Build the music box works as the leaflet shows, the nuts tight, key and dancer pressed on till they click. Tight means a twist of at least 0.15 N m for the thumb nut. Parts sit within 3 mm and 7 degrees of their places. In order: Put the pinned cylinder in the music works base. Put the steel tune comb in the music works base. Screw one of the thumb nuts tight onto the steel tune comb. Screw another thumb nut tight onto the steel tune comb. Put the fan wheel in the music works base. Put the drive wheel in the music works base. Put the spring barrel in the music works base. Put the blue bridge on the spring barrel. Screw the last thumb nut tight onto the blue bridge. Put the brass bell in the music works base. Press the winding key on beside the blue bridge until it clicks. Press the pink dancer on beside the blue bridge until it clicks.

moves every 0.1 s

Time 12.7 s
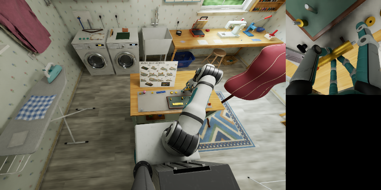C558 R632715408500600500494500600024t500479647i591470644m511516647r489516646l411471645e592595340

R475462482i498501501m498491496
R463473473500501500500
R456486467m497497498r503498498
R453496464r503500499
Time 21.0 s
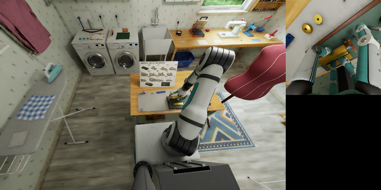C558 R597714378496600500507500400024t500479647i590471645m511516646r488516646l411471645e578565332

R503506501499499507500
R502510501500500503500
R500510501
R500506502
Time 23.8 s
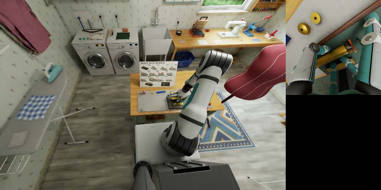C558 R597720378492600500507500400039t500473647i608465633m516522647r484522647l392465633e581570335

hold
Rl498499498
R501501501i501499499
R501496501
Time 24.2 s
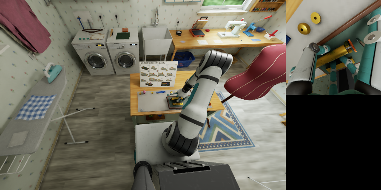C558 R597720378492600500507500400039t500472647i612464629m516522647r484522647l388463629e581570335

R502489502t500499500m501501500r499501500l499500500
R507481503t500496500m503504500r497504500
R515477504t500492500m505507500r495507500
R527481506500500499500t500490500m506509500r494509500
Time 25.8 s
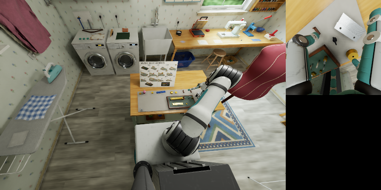C558 R654709389498600500512500401126t500429647i613463629m541557647r459557647l387463629e603588330

R540515509500497498500
R529520508
R517523506501499499500
R508520504
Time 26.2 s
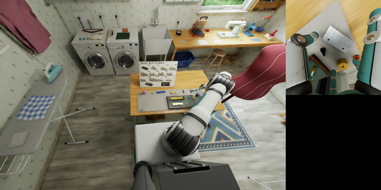C558 R666716392499600500515500401127t500428646i613463629m542558647r458558647l387463629e607604330

R504514503
R502508502
R502504502
hold
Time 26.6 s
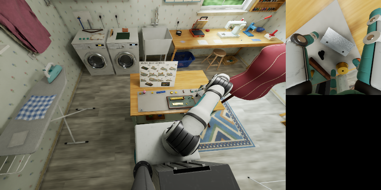C558 R667720392500600500515500401127t500428646i613463629m542558647r458558647l387463629e608607330

hold
hold
hold
R502503503
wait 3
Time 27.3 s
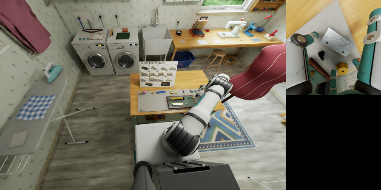C558 R667720392500600500515500401127t500428646i613463629m542558647r458558647l387463629e608607330

R502509502
R503516503500501500500
R503520503
R503519503
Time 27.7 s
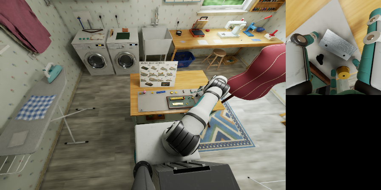C558 R667726392500600500514500401127t500428646i613463629m542558647r458558647l387463629e608612330

R502517502
R502513502t500507500m500499499
R502508502t500510500m498497499r502497499
R502506502t500513501m496494500r504494500
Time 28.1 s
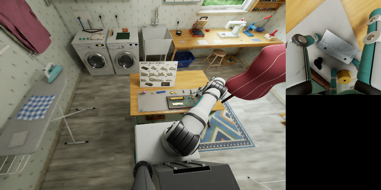C558 R667729392500600500514500401121t500435646i613463629m541556646r458558646l387463629e608616331

Rt500509500m494492500r506491500
Rt500494500m493490500r508489500
Rm499499500r508490500
Rt500498500m498497501r502498501
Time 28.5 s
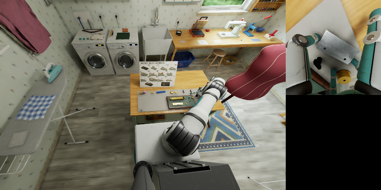C558 R667729392500600500514500401116t500432647i613463629m539553646r462552646l387463629e608617331

Rt500512500i496502504m493491501r506493501l503501503
Rt500524498i494502505m487482499r511485500l506502505
Rt500524497i494502505m485480498r514482499l506502505
Ri494502505m485479497r513482498l506502505
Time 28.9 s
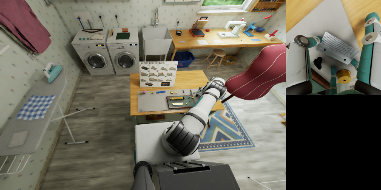C558 R667729392500600499514499401103t500441647i607465634m537554647r468544646l393465634e608617331

Rt500522496i494502505m484475496l506502505
R501504503t500525495i494502505m484471495r505493499l506502505
R501502502t500523496i494502504m486471496r505494498l506502504
R501498502t500520497i494502504m488473497r502497499l506502504
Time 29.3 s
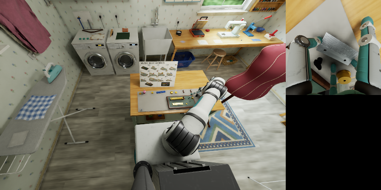C558 R667729392501600500514500401093t500442646i600467640m536555646r477532644l399467639e608616331

R501491502t500515498m490476498r499501500l505502504
R500474501500499500500t500511499i495502503m493479499r495506502l506502504
R496460499500497500500t500508499m494482499r494508502l504501503
R483460494500493500500m495483499r495507501l501500500
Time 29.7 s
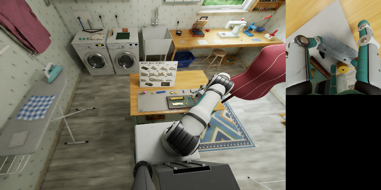C558 R665716391501600501518500402098t500440646i595469643m537554646r473537646l404469643e607604330

R469470489500488501500t500513499i497501501m491479498r499501500
R458479484499483501500t500521497m486475497r504494499l496499497
R452487480499480500500t500525496i498501501m484472496r507490498
R447493478499478500500i497501501r507491498
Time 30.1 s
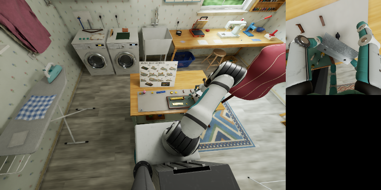C558 R646708383501600501543500410093t500442647i592470644m536555646r476533645l405469643e600580328

R445496477499477501500t500523496m487472496r504496499
R444498476499476501500t500517497i497501501m491474497r499502500
R445500476499476501500t500512499m494478499r495507502l496499497
R445502477499476501500t500510499m495481499r493509502
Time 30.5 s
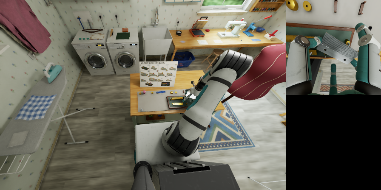C558 R621706373501600500572500431095t500441647i589471645m537554646r476534645l405469643e589564325

R445503477499475501500t500508500m495483500r493509502
R449504479500476501500t500510499i501500500m492482499r497504501l495498497
R456505482500479501500t500517497i503499499m488477497r502497499l494498496
R466507485499483501500t500525495i502499499m484472495r508490497
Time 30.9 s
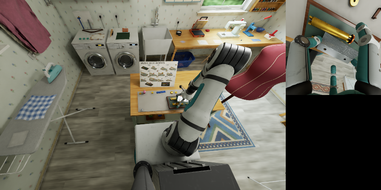C558 R600708364500600500591500459098t500441647i591471644m537553647r473538646l402468642e580556324

R475510489499487500500t500526495m484471495r507490497
R484511494500492500500i499500501l498499498
R493511498500496501500t500520497i498500501m489473497r500499501
R499509500t500515498i498501501m492476498r496505502l499499499
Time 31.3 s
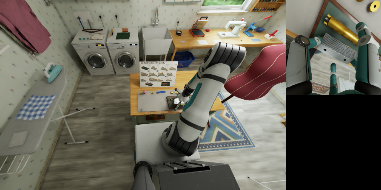C558 R594712361500600500595500470092t500442646i590471645m536555646r478531644l404469642e577557326

R501506502t500511499m494479499r494508502
R501504502t500509499m495482499r494509501
Rt500508499m495483499r495507501
Rt500513499i502499499m491479498r499501500l495499497
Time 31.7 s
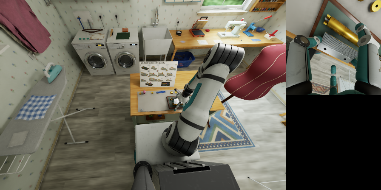C558 R594713361500600500595500470100t500440646i589471645m538553647r471539646l404468643e578558327

Rt500521497i503499499m486474497r505493499
Rt500526495i502499499m483472495r508489497
Ri499500500
Rt500524496m486472496r503496499
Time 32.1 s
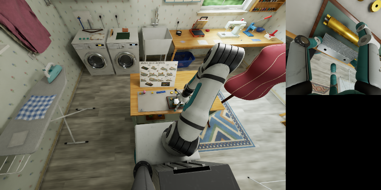C558 R594713361500600500595500470091t500442646i590471644m536555646r478530643l400467640e578558327

Rt500518497m491474497r498502501l501500500
Rt500513499i499500501m494477498r495507502
R501500500t500510499m495480499r494509502
Rt500508500m495483499r494509502
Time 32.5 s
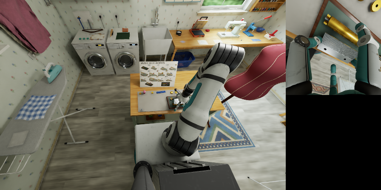C558 R593713361500600500595500470097t500441646i589471645m538553647r474536645l405469643e578558327

Rt500510499m493483499r497505501l496499497
Rt500516498i502499499m488477497r502498499l494498496
Rt500525495m484472495r507490497
R500501502t500526495i501500499m483471495r507490497l495498497
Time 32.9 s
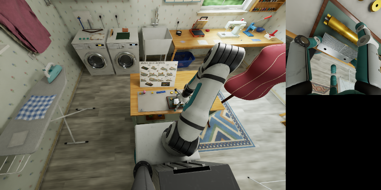C558 R593713361500600500595500470095t500441646i590470645m537554646r476534644l402468641e578558327

R499501504497499498500m484471495l497499498
R499501505495498497500t500521497i499501500m488472497r501499501
R500502504t500515498m492475498r496505502
R501503502499499499500t500512499i499500501m494479499r494508503
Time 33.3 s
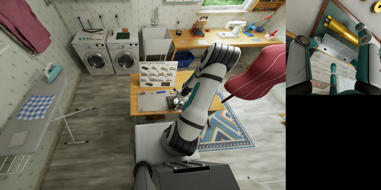C558 R593714361503600495596496471093t500442646i589471645m537554646r476533645l400467640e576559328

Rt500509500m495482499r493509502
Rt500508499m494484499r495507501
Rt500512499i501500500m491479498r499501500
Rt500520497i502499499m486474497r505494498l499500499
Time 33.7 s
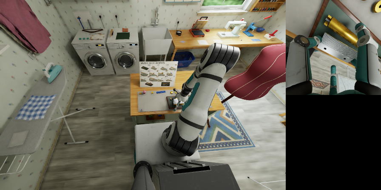C558 R593714362503600495596495472100t500440647i590471645m538553646r472539646l400467640e576559329

Rt500526495i501500499m484471495r508489497
R501501502498501500500
R501502502497501499500i499500500l503501502
R501503502498501499500t500520497m489474497r499501501l505501503
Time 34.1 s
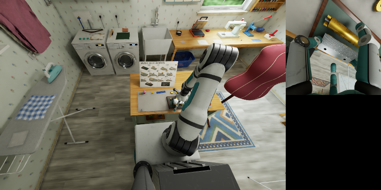C558 R593714362504600493596494471091t500441646i590471645m536554646r479529643l401468640e575560329

R501504501t500515498i499500501m492477498r495506502
R501505501t500511499m494480499r493509502l503501502
R501505501t500509499m495483499r493509501l502501501
R501504501t500509500m496484499r495507501l502501501
